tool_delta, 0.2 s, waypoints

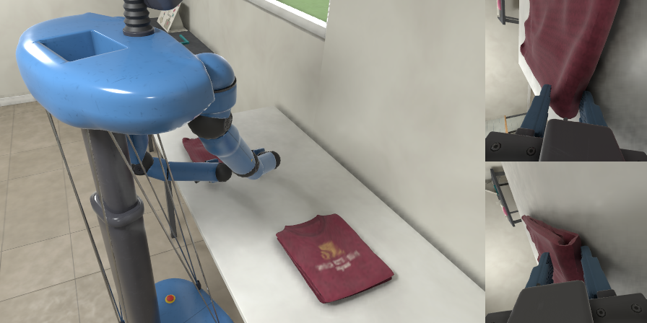R 56 1018 1514, -36 50 79, 21 86 -46, 40. L -144 1018 1423, -35 50 79, 21 86 -46, 41. Base. Camera 1050, 1 56 83, 100 -2 0

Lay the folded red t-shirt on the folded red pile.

R500500500500501500495 L500501501500500499493 B500500500
